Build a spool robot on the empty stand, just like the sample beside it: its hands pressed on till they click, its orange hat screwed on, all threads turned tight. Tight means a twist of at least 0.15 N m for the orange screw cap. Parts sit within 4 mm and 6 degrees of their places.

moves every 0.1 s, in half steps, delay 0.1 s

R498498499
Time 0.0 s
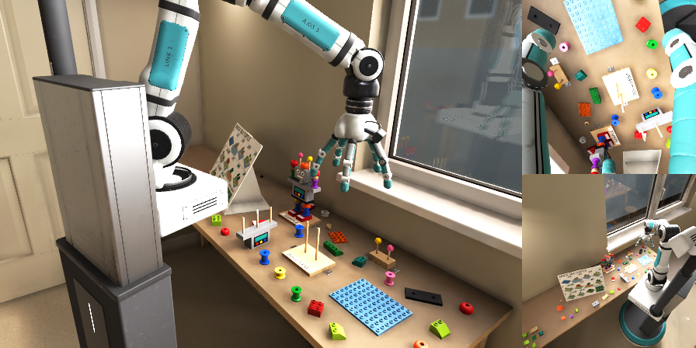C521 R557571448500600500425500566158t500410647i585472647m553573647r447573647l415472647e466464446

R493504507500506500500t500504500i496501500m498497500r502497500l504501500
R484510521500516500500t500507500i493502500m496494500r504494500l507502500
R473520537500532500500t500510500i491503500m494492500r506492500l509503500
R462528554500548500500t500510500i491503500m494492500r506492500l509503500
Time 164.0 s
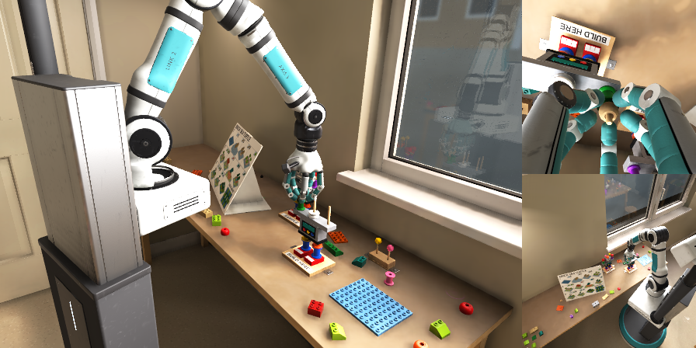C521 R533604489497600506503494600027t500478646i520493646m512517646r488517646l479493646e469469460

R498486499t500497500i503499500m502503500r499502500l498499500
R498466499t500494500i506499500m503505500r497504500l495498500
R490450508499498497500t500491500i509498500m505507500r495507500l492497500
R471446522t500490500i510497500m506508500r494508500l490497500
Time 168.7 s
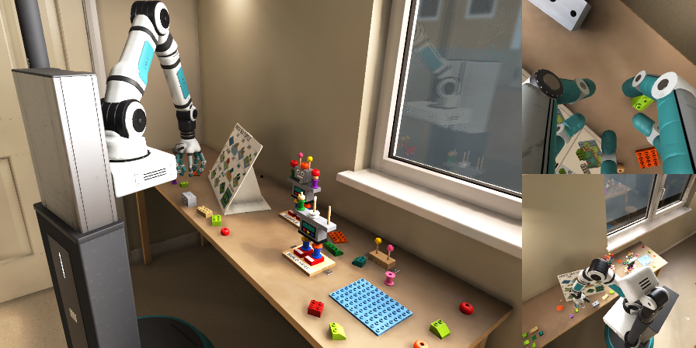C521 R425629604500600501473499596056t500464646i534489646m521529646r479529646l466489646e414481547

hold
hold
hold
hold
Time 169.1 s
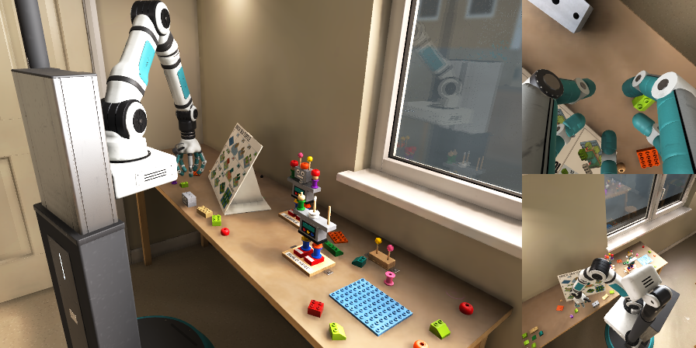C521 R426628603499600502473498596056t500464646i534489646m521529646r479529646l466489646e414481547

hold
hold
R485502512500498500500
R468508526500496500500
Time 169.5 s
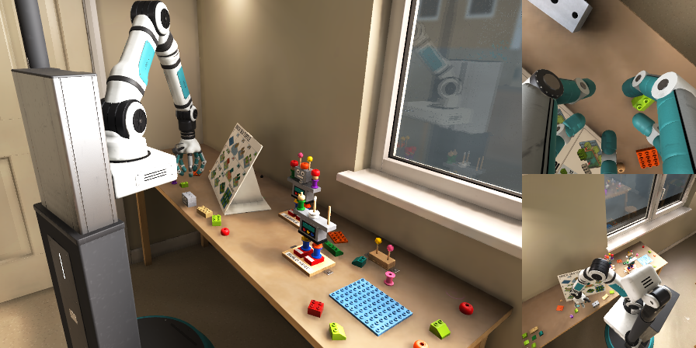C521 R425628604499600501473498596056t500464646i534489646m521529646r479529646l466489646e414481547

R447516546500490500500
R430520564498486499500
R423522571498484499500
R425520568500486500500
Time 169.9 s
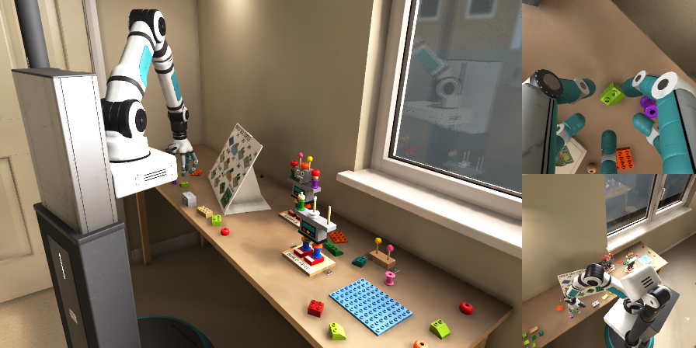C521 R415632614500600500466500594056t500464646i534489646m521529646r479529646l466489646e409486554

R442514550500490500500
R462510532502494501500
R482504517502496501500
hold
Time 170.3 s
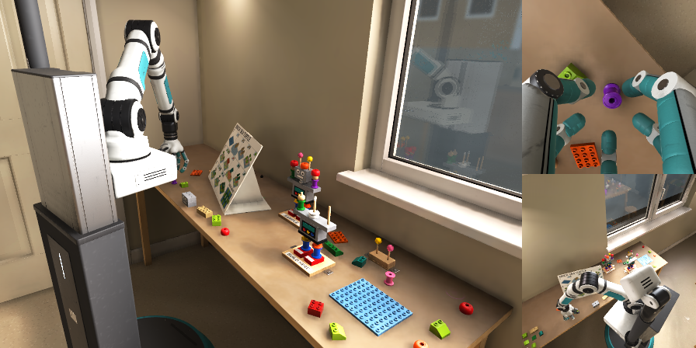C521 R401636626500600500459500591056t500464646i534489646m521529646r479529646l466489646e402494562

hold
hold
hold
R500506500i499500500m499499500r501499500
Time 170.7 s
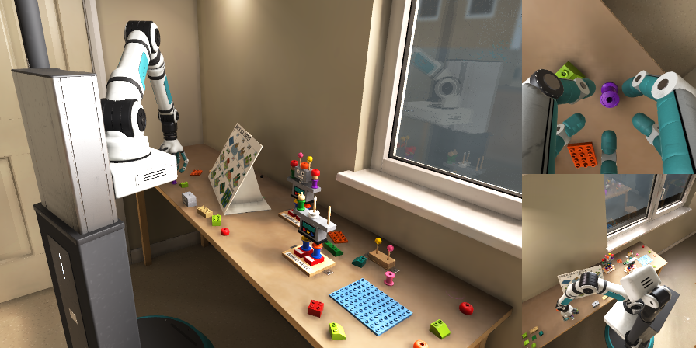C521 R401636627500600500458500591056t500464646i534489646m521529646r479529646l466489646e402494562

R499514502t500504500i496501500m497497500r503497500l503501500
R499522502
R500526500i496501500m497496500r502496500
R500532500t500504500i496501500m498496500r502496500l503501500
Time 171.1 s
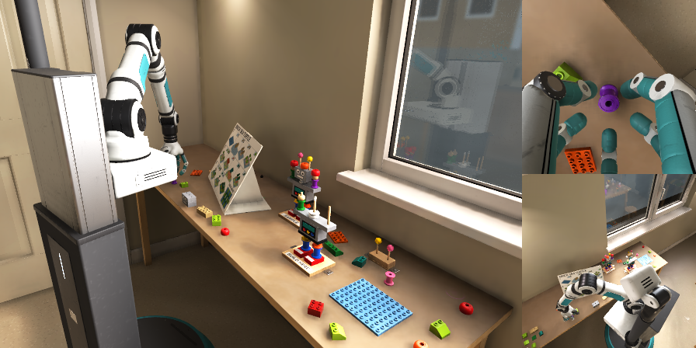C521 R401640627500600500458500591049t500467646i531490646m519526646r481526646l468490646e402497564

R501536498i496501500m498496500r502496500l503501500
R499530497t500504500i496502500m497496500r503497500
R499520497t500504500i496502500m497496500r503497500l503501500
R499508497i496502500m497496500r503497500l503501500
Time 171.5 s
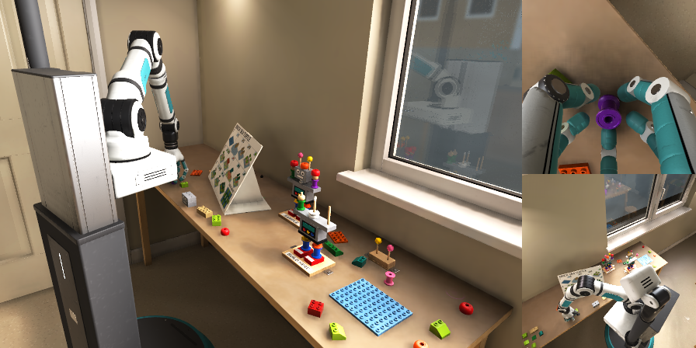C521 R401647627500600500458500591041t500471646i527491646m517522646r483523646l471490646e402502567

Rt500504500i496501500m497496500r503496500l503501500
Rt500504500i496501500m497496500r502496500l503501500
Ri496501500m497496500r503496500l503501501
R501498498t500504501i496501500m497496500r503496500l503501501
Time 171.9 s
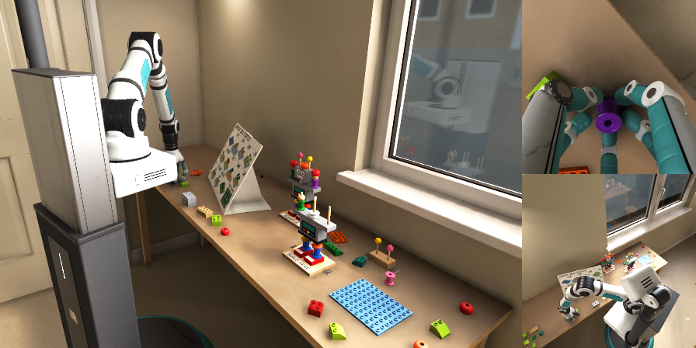C521 R401648627500600500458500591029t500476646i522493646m513517647r487518647l474492646e402502568

Rt500504500i495501500m497496500r503496500l504501500
Rt500504500i495501500m497496500r503496500l505502500
Rt500505500i495502500m497496500r503496500l505502500
Rt500504500i495502500m497496500r503496500l505502500
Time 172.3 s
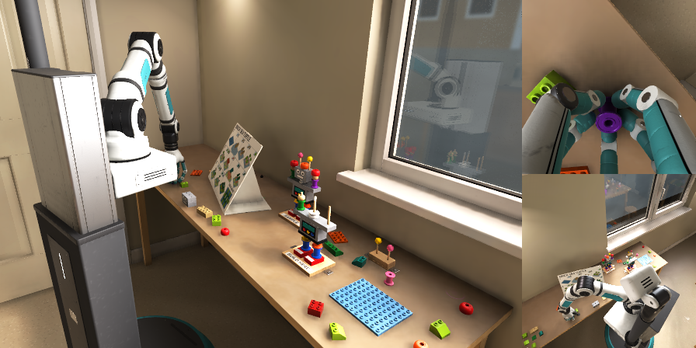C521 R401648628500600500458500591020t500480646i518494647m510513647r490514647l478493647e402502568

Rt500505500i495502500m497496500r503496500l505502500
Rt500503500i495502500m496495500r503495500l505502500
Rt500500499i499500499m499499499r500499499l505502499
Rt500500499l506502499
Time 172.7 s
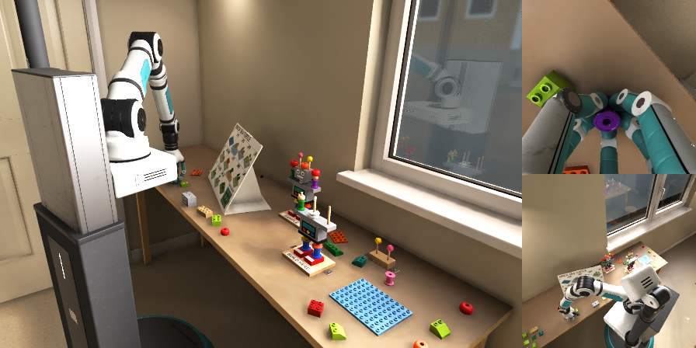C521 R401648628500600500458500591013t500483647i513496648m507510648r492511648l484495647e402502568

Rt500508496i490503494m494491494r507491494l508502495
R499494497t500513494i483506490m489485490r511485490l514504491
R501474496500502500500t500513494i482506490m488484489r512485490l515505490
R507452490
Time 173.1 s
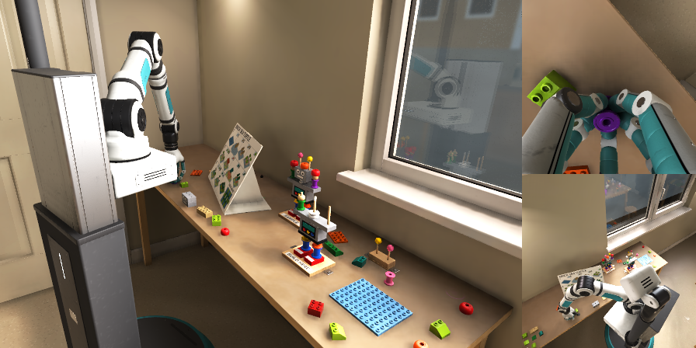C521 R401647627500600500458500591011t500484647i512496646m507509647r492510647l485495646e402502568

R524430468500506500500
R544420443500510500500l515504491
R559430419500512500500
R569448404500514500500t500514492i482507488m488483487r512484487l518505489
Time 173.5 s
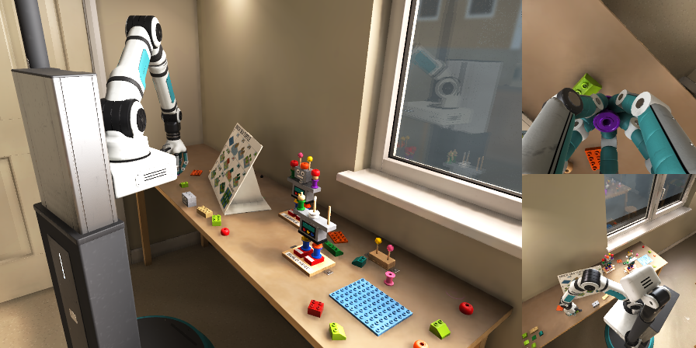C521 R407633619500600500463500593010t500485647i512496647m507509647r493510647l485496646e404490559

R574460401500514500500t500516491i480507487m487482486r514482486l520505488
R575468399500516500500t500517490i478508485m486480484r515480484l521506486
R577472397498516499500
R577472397498516499500
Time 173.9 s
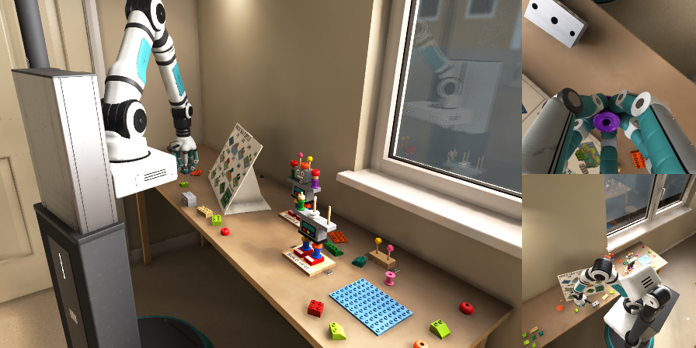C521 R424624597500600501475499597010t500485647i512496647m507509647r493510647l485496646e412478543

R577472397498518499500
R578472398498520499500
R580472400498520499500
R582472401498520499500
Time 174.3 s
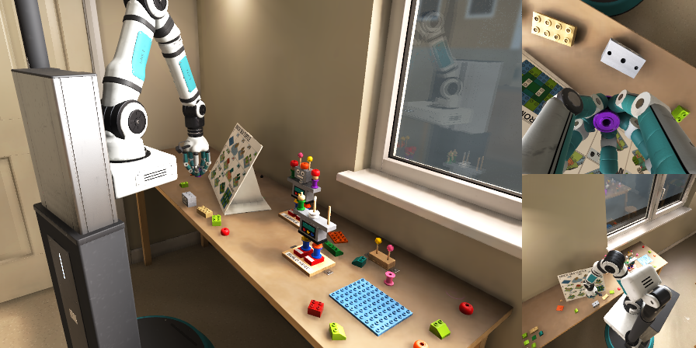C521 R438619578500600501486499599010t500485647i512496647m507509647r493510647l485496646e418470528

R580472402498520499500
R582472403498520499500
R585472403498520499500
R587472404498520499500
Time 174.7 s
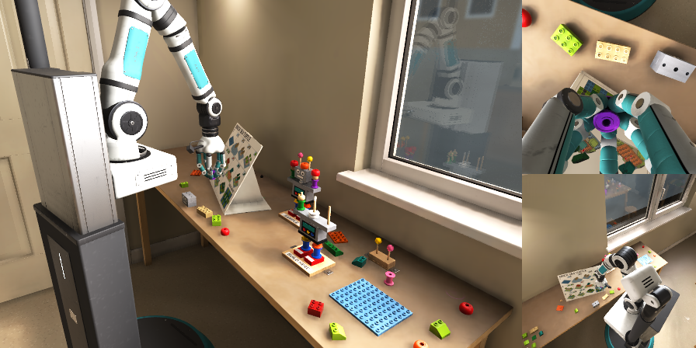C521 R458613554499600501504499600010t500485647i512496647m507509647r493510647l485496646e420465514

R587472407498520499500
R589472408498522499500
R589472408498522499500
R590472409498520499500
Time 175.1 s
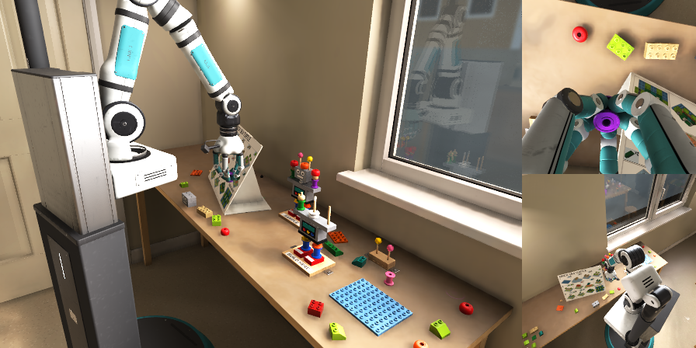C521 R474607536499600501518499598010t500485647i512496647m507509647r493510647l485496646e422464504

R592472410498520499500
R595472410497520498500
R596472411497520498500
R595472412498520499500r515481484l522505486
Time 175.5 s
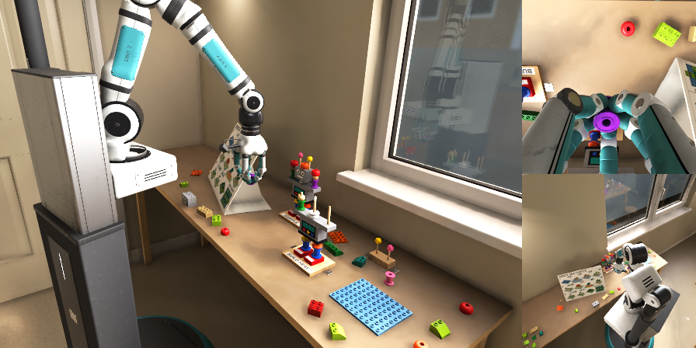C521 R496601514500600501534499594010t500485647i512496647m507509647r493510647l485496646e427465499

R597472413498518499500
R599472415498518499500
R598472416498518499500
R598472416498516499500
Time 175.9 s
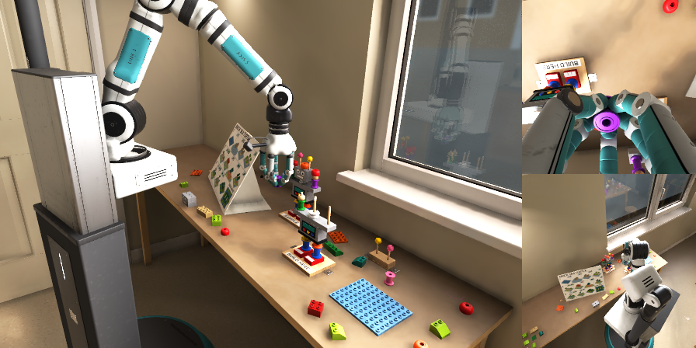C521 R518595495500600501547499588010t500485647i512496647m506509647r493510647l486495646e437468494

R596472415498514499500
R595474417498514499500
R591478419498514499500
R585484425498512499500
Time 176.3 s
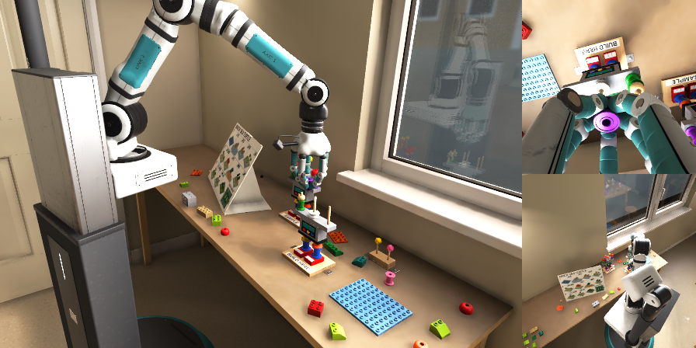C521 R539589477500600500557500582010t500485647i512496647m506509647r493510647l486495646e450475488

R562500443500508500500
R537516467
R515514486499502497500t500515491i481506488m488483487r513484488l518504489
Rt500513493i484505491m490486490r511486490l515503491
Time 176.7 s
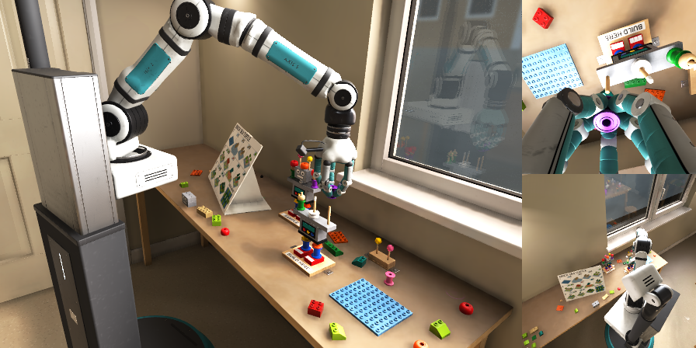C521 R551591466499600501561500579010t500485647i512496647m506509647r493510647l485495646e461483482

hold
Ri484506490
hold
hold
R496498502
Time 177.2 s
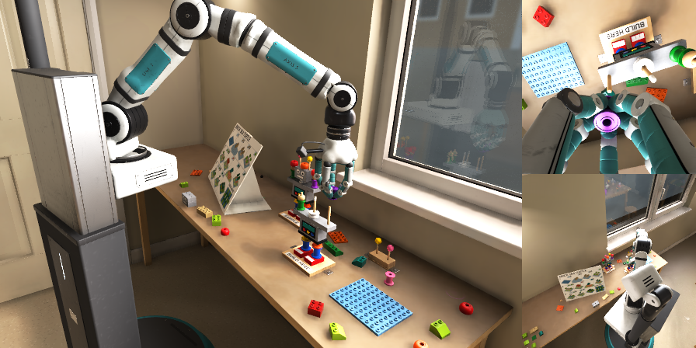C521 R551591466500600500561500579010t500485647i512496647m507509647r493510647l485495646e461484482

hold
hold
hold
R493502500
R493510500
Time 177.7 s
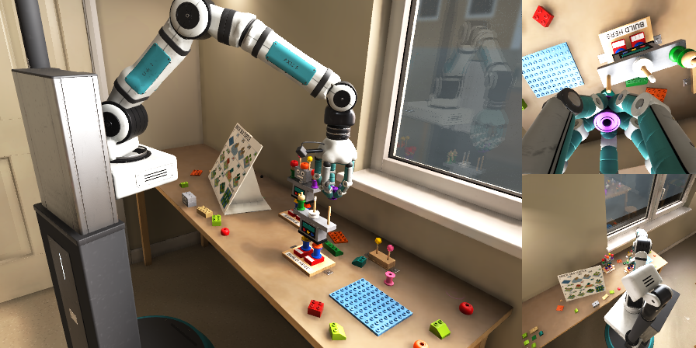C521 R551591466500600500561500579010t500485647i512496647m507509647r493510647l485495646e461484482

R493516500
R493520500502500501500
R494518501
R496514499
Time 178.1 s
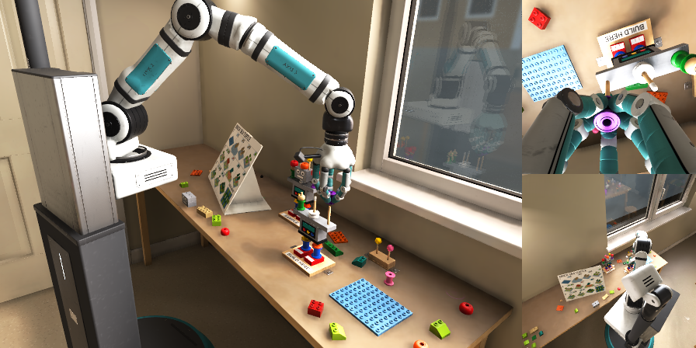C521 R550594466500600501561500579010t500485647i512496647m507509647r493510647l485495646e461484482

R497510501
R497508501
R497508501
R497508501
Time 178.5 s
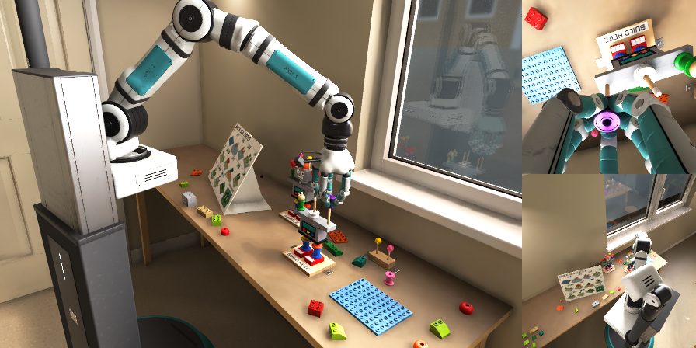C521 R550597466500600501561499579010t500485647i512496647m507509647r493510647l485495646e462485482

hold
hold
hold
R497510501
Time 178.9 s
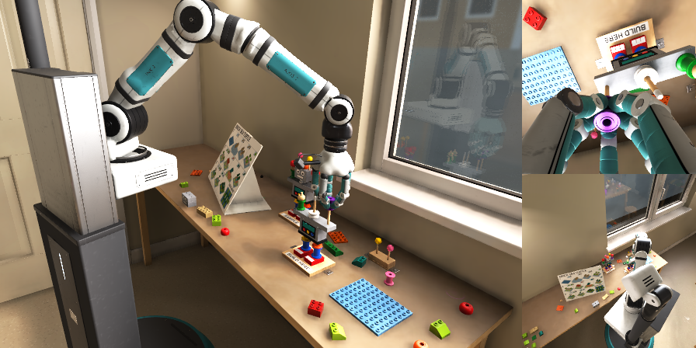C521 R550599466500600501561499579010t500485647i512496647m507509647r493510647l485495646e463486482

R497524501
R498540499
R498550499
R497542501
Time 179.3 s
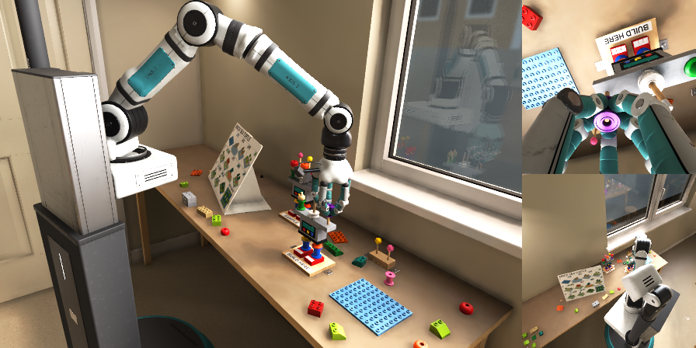C521 R550606466499600501561500579010t500485647i512496647m507509647r493510647l485495646e465488481

R497526501
hold
hold
R497498501m491485489
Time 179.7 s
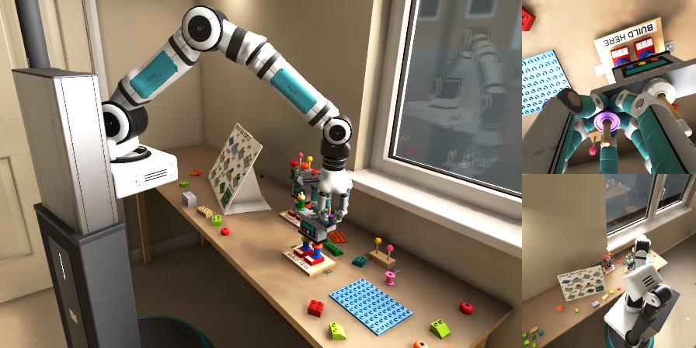C521 R550611466500600501561499579010t500485647i512496647m507509647r493510647l485495646e468490481

hold
Rt500510495i487504493m493488493r508489493l511502494
Rt500504498i496501498m497496498r503496498l504501498
Rt500499500i501500500m500501500r500501500l499500500
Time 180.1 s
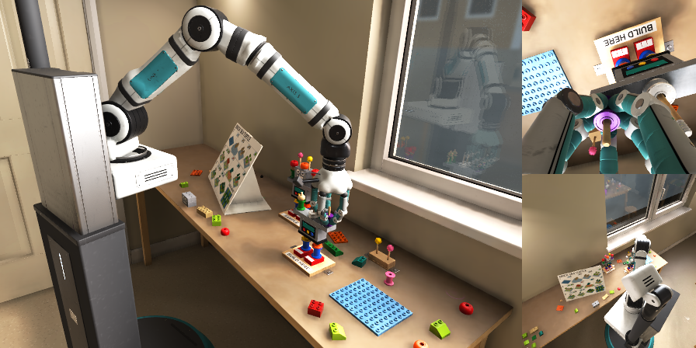C521 R550611466500600501561499579011t500484647i513496647m507509648r492510648l485495646e468490481

R497500501
Rm500501499r500501499
Rt500499499i501500499m500501499r500501499l500500499
Rt500497499i503499499m502502499r498502499l497499499
Rt500493499i508497499m505507499r495507499l493497499
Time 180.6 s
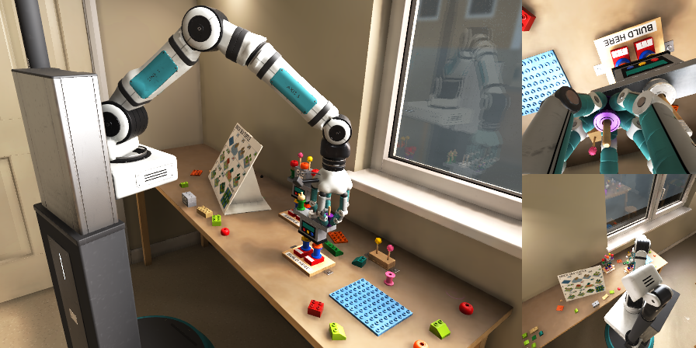C521 R550611466500600501561499579015t500482647i514495647m508511647r491512647l483495646e468491481

Rt500491500i511497500m508510500r493509500l490496500
Rt500492500i510497500m507510500r494509500l491497501
Rt500496500r496505500l495498501
R498494499t500499500i502499500m502503500l499500500
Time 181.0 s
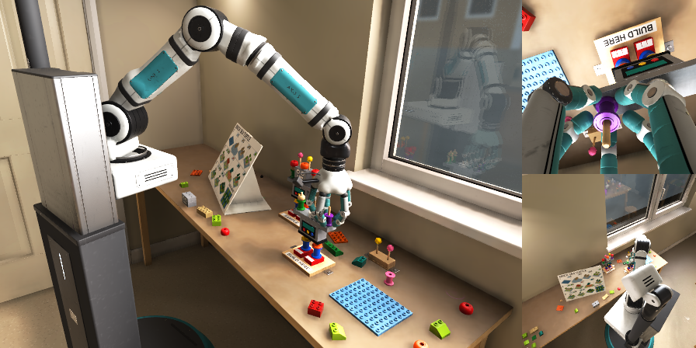C521 R550611466500600501561499579036t500473646i524492646m515520646r485521646l474491646e468491481

R497474501t500497500i504499500m503503500r497503500l497499500
R497452501t500494500i506498500m504506500r496506500l494498500
R494428501t500494500i506498500
R490412508500498500500
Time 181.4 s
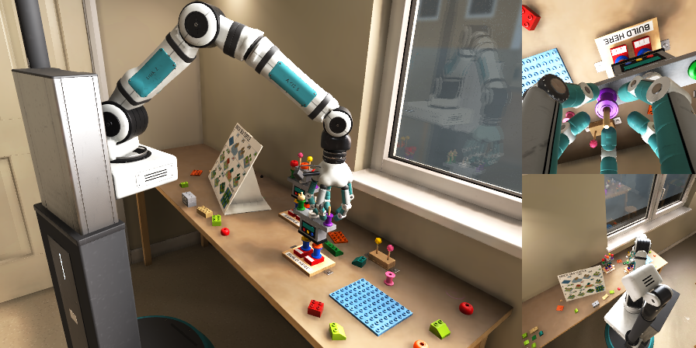C521 R550604466500600501561499579046t500469646i529491646m518525646r482525646l470490646e466488481

R470410530500496500500
R445422557499494502500
R426446578500494500500
R415472590500494500500
